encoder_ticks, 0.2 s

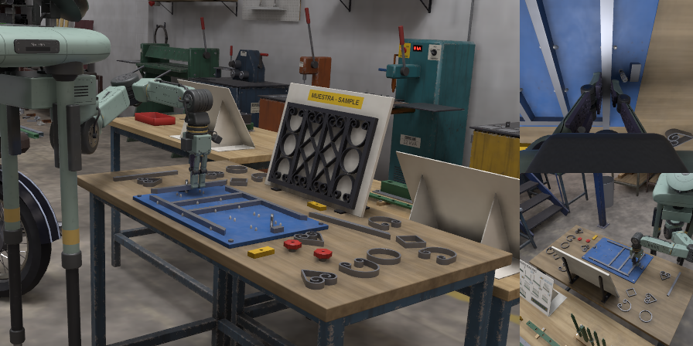R joints -30 105 79 131 -109 -89 93, 502 -216 893, 0 0 -100, 26 97 0, 14. Torso joints 618. Base. Camera -916 -1557 1359, 77 60 -22, 62 -78 4
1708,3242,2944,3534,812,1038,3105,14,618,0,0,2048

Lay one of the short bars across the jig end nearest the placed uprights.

1700,3238,2944,3540,814,1038,3107,0,618,0,0,2048
